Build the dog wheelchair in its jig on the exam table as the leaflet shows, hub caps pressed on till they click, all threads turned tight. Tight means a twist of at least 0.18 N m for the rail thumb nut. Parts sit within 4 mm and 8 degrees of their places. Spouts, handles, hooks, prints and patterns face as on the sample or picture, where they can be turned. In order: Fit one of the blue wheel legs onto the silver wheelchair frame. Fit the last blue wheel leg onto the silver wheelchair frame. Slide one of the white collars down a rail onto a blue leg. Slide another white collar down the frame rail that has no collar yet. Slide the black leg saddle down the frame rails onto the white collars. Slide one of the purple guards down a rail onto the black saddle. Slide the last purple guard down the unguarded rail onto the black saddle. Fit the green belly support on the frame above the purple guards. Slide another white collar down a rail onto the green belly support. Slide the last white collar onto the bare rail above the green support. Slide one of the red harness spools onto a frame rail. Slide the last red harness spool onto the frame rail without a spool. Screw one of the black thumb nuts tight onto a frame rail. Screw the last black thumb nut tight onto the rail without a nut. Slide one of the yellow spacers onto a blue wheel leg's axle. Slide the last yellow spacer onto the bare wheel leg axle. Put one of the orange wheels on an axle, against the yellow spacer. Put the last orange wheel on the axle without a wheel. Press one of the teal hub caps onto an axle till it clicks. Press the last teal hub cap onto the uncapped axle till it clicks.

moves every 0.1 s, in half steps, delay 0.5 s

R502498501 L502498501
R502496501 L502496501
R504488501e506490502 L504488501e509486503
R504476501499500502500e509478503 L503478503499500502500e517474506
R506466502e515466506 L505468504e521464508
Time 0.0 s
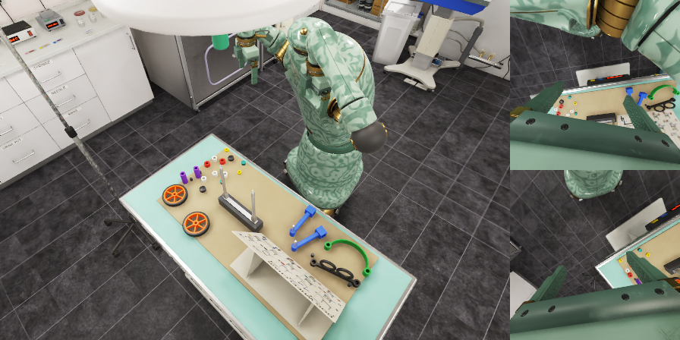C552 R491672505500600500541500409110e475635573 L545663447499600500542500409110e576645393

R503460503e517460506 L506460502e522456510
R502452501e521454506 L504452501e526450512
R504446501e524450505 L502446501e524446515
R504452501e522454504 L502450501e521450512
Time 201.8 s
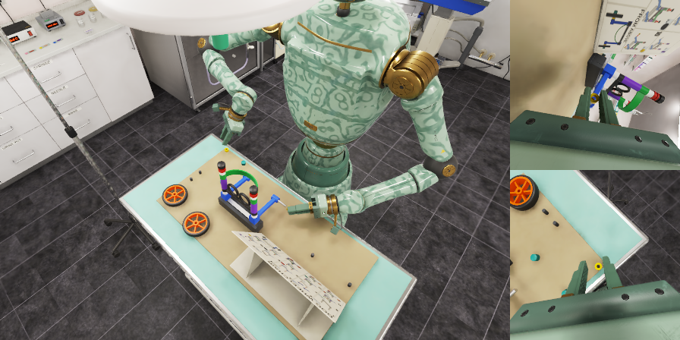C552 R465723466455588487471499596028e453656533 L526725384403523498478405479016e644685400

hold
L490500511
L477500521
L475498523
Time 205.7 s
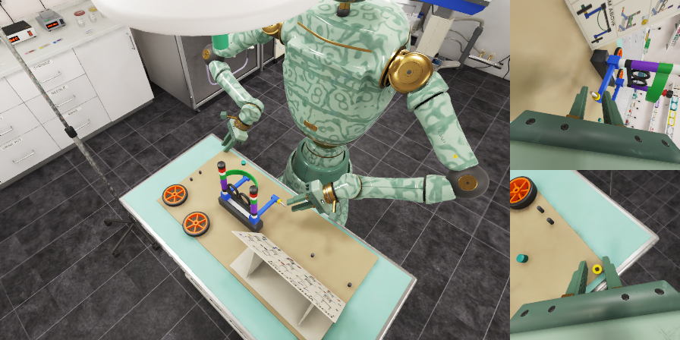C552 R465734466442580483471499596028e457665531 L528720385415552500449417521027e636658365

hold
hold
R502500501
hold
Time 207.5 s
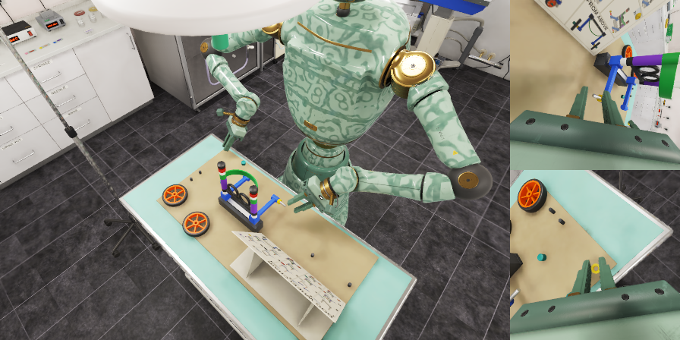C552 R466730462454584472472516595015e455659535 L529717382426567495438435544027e629648358

R511496470472500473500 L505486487474514478500
R511496470472498473500 L506486489474514478500
R510496472472498471500 L506486489474512478500
R510494472472498471500 L506488489475510480500
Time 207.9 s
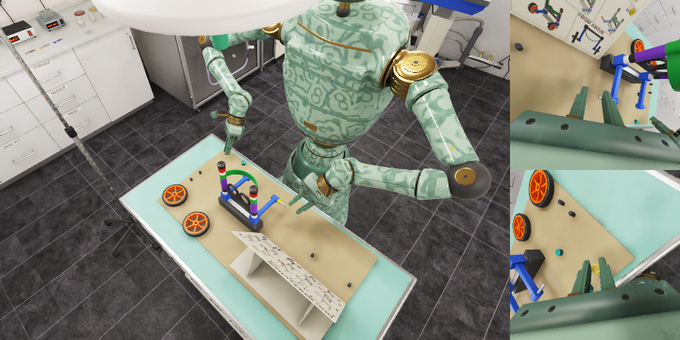C552 R468730455472585455477540589015e453653538 L531715380437577488434456561027e622642354

R509494471474498473500 L506490489480508484500
R509494471474500473500 L505492493487506489500
R511492470472500471500 L501496496494504493500
R511492470472500471500
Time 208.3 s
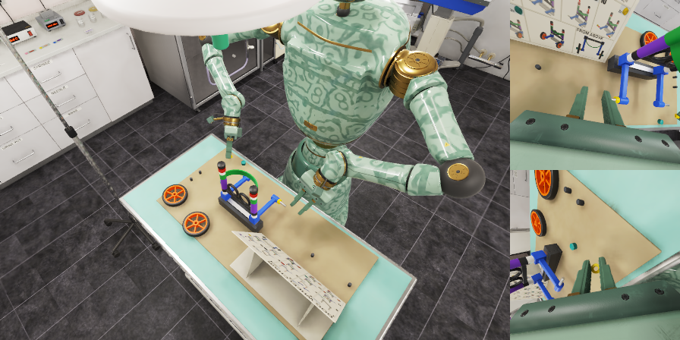C552 R471729448489578438487561579015e454651542 L532712377449583478436481574027e614636352

R509492471472498473500
R508490473472498473500
R507490475474500473500
R507490475476500474500
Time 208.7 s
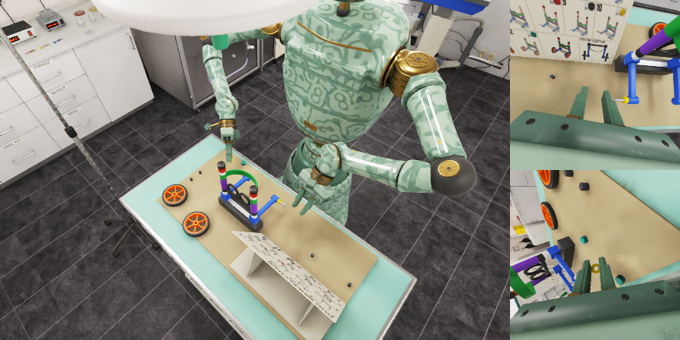C552 R473728442504565424501576565015e455653543 L533710375457584468440499580027e608634351

R512492474480500480500
R515494476486500486500
R513496483492500493500
R507498492
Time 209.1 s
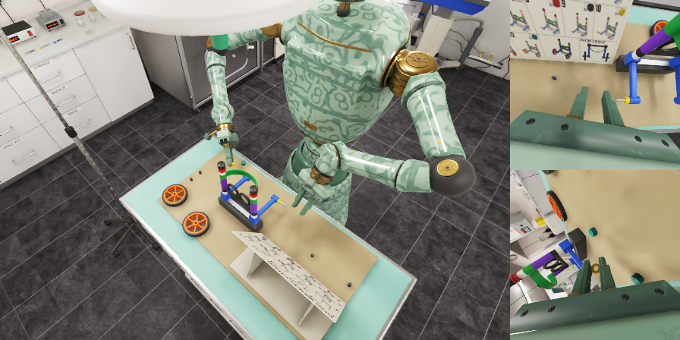C552 R475727436517546413518586549015e461662544 L533710375458585468440501580027e608633351

R505500498
hold
hold
hold
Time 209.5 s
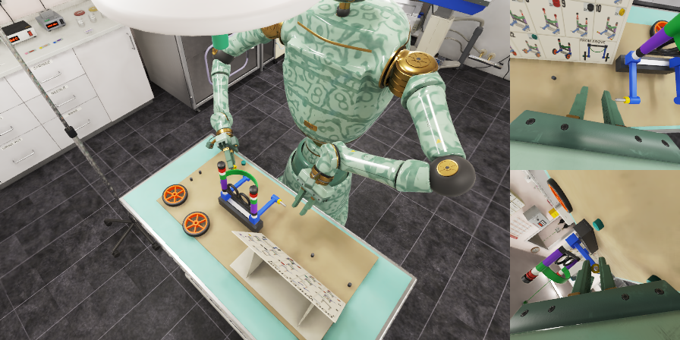C552 R477725430523530407531588536015e466670542 L533710375458585468440500580027e608633351

R510498489
R521498478
R517498483
hold
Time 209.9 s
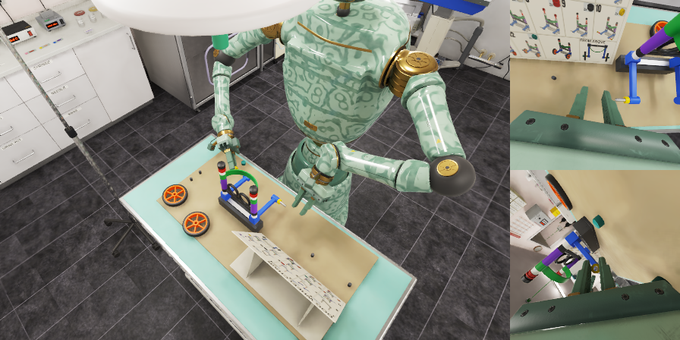C552 R478725429523528407532588535015e467671541 L533710375458585468440500580027e608633351

hold
hold
R512500490
R523500479
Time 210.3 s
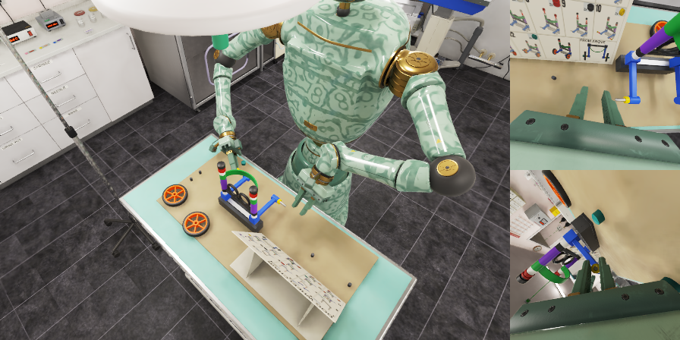C552 R481725426523528407532588535015e467672540 L533710375458585468440500580027e608634351

R525498477
R522498480
R515498488
hold
hold
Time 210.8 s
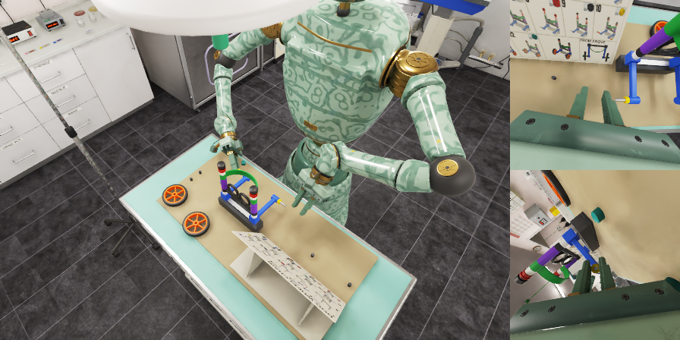C552 R482725425523528407532588535015e467673539 L533710375458585468440500580027e608633351

L502498501
R503498499501500498511
hold
hold
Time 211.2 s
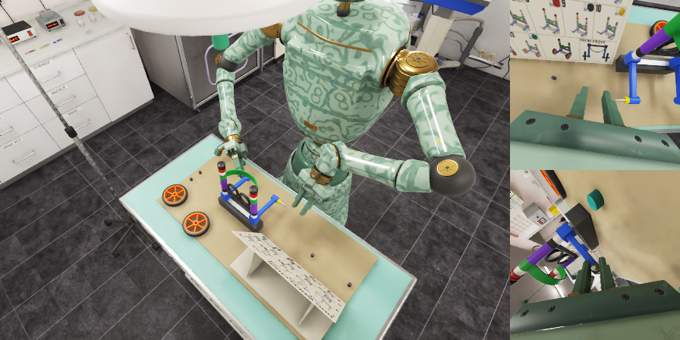C552 R486725421523528407532588535015e469676536 L533710375458585468440500580027e608634351

hold
hold
hold
R490496520 L491486490
R479492535501500503500 L482468480
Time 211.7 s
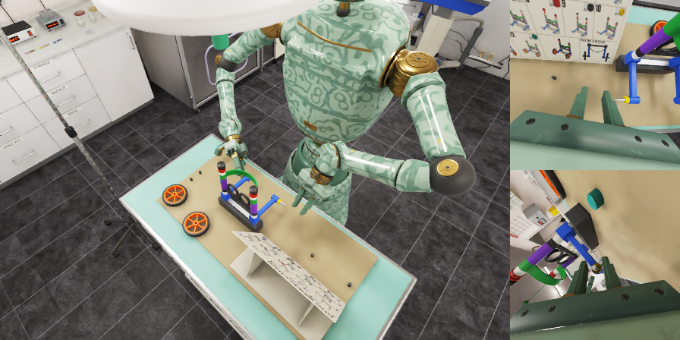C552 R486725421523529407532588535026e468675536 L533710375458585468440500580027e608633351

R469494531503502510500 L472450471
R467496513506504517489 L464440463
R463498497509504527500 L463438461
R457500488512504532500 L465440462
R454500485513504535500 L472452471
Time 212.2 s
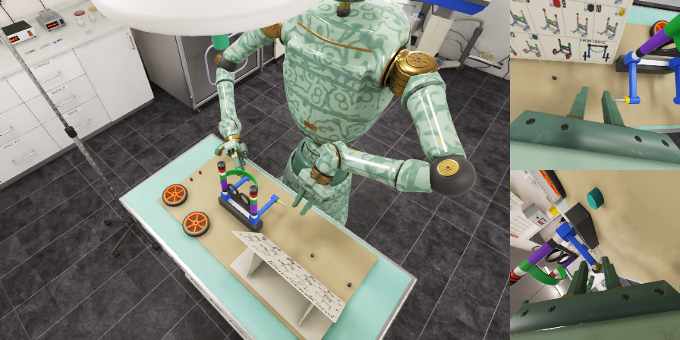C552 R485725422523529407532588535026e468675537 L532709374458585468440500580027e608633351

R452500485515504535500 L480466480
R452502485517504534500 L491484490
R452500485519504535500 L497494497
R452500486519502535500
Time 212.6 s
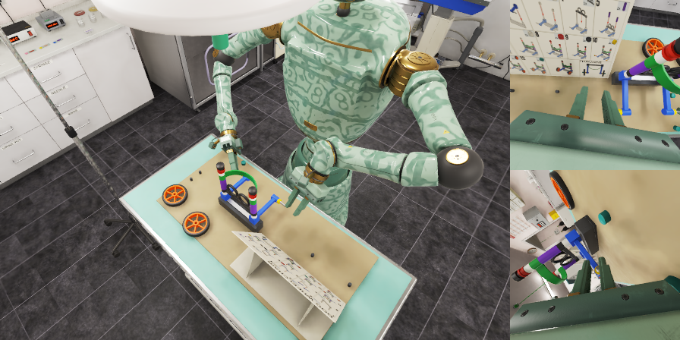C552 R478724426517535408522590539015e465670540 L525697367458585468440501580027e607624350

R454500487520500533500
R454500487520500533500
R454498485522500534500
R454500487524498532500
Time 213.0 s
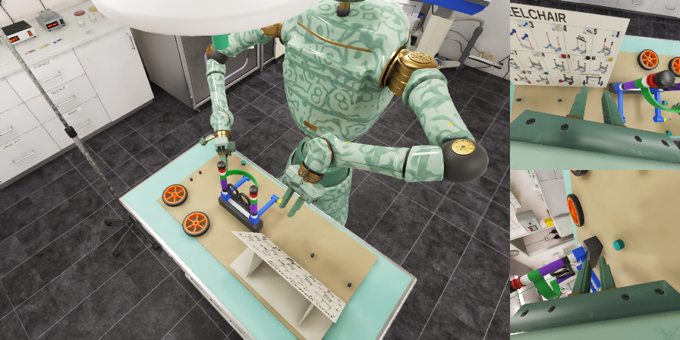C552 R468724423505548412501588548015e459665535 L521690362458585468440501580027e606620350

R452500486525498531500
R454498487526498529500
R454498487526498529500
R454498487526496529500
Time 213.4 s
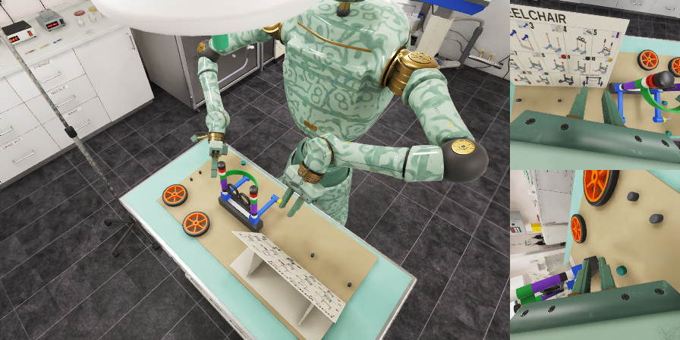C552 R458725420490559420480578560015e452658527 L521690362458585468440501580027e606620350

R455498488526496527500
R455496490529494526500
R453496489529494526500
R453496489530494524500
